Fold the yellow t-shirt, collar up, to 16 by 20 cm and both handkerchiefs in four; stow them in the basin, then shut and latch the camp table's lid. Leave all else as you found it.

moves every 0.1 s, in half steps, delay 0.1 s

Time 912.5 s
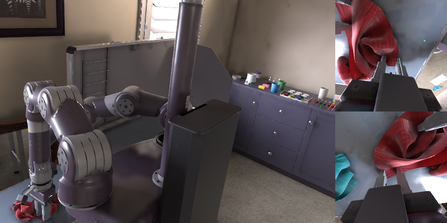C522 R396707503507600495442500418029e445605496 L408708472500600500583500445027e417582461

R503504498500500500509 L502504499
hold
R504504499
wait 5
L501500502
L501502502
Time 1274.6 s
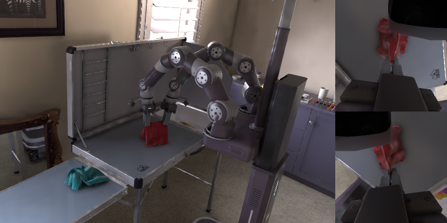C522 R516667628487599495462500592008e572560627 L493669620508600503538500408010e527563584

R528458522501482497500 L535458508500482500500
R534468528502482499500 L541468510500482500500
R538482527500482500500 L545480513499482498500
R540492526500484500500 L547490512499484498500
R541494528500484500500 L549496515502484499500
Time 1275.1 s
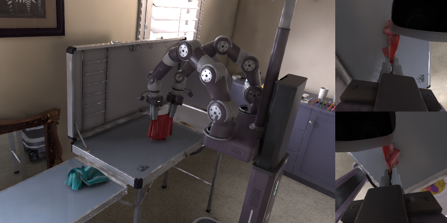C522 R525660635488599493447500585008e579553631 L504661622507600504553500415010e535556583

R543494527500484500500 L552496515502484499500
R545496527501484497500 L555494516500484500500
R547496526501486497500 L556496517500486500500
R549498525500486500495 L557498516499486498500
R549498525500484500500 L556498515499484498500
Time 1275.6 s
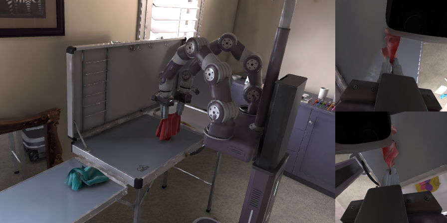C522 R537659642489599490435500576002e586550635 L518661627506600505565500424010e543553585

R546496524502484499500 L553498514502486499500
R546498522502486499500 L553498514502486499500
R545500520502488499500 L555498513500486500500
R542500519500488500500 L552500513500488500500
R545500520499488498500 L552500513499490498500
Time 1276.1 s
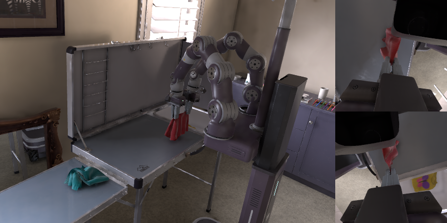C522 R549659648490599489426500567002e593548638 L533661630505600506575500433010e551551586

R547502519501488497500 L554502511501490497500
R546502517502488499500 L554502511502488499500
R543502514502490499500 L551502511500488500500
R537500511500492500500 L543502509500492500500
R529502507500492500500 L532502505502494499500
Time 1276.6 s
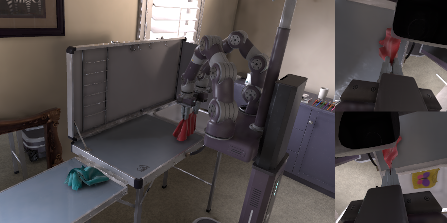C522 R561660653492599488419500559002e599546640 L547662634505600507581500441010e558550588

R514502503 L516500501
R504500499
L501498497
hold
hold
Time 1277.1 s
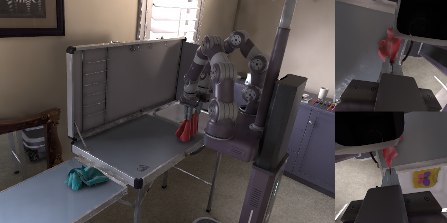C522 R562660654492599488418500558002e600546640 L548662634505600507582500442010e559550588

hold
hold
R501498497
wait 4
B500499500
B500493500
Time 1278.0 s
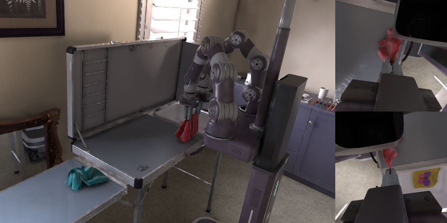C522 R562660654492599488418500558002e600546640 L549662634505600507582500442010e559550588

B500482500
B500469500
B500457500
B500448500
L505500504498500501500 B499442499
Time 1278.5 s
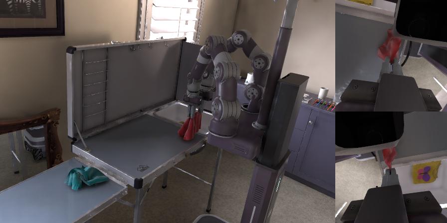C522 R571660666492599488418500558002e610546655 L557662646505600508582500442010e569550603

L502498499 B499438499
B500438500
B500440500
L499500498 B500446500
B500453500
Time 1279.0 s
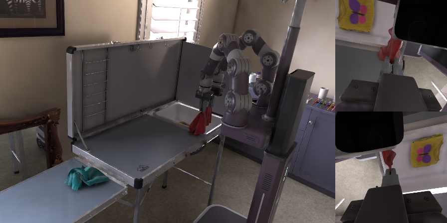C522 R590660693492599488418500558002e629546681 L577662674505600507582500442010e588550630

B500464500
B500476500
hold
hold
hold
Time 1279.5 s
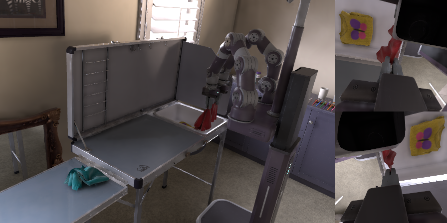C522 R598660704492599488418500558002e635546690 L584662685505600507581500442010e594550639

hold
hold
hold
hold
hold
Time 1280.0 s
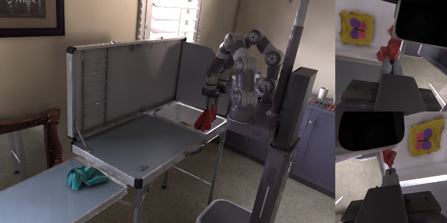C522 R598660704492599488418500558002e635546690 L584662685505600507582500442010e594550639

hold
hold
hold
R500480500 L500480500
R496460501 L496460501
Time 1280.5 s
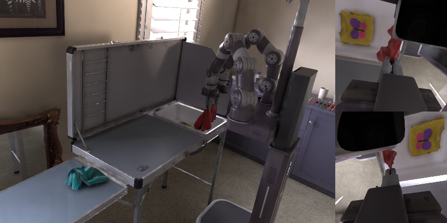C522 R598660704492599488418500558002e636545690 L584662684505600507582500442010e594549638

R491446501 L490446500
R485442503 L486442500
R480456502 L481456501
R477474499 L478474500
R471486496 L471484496
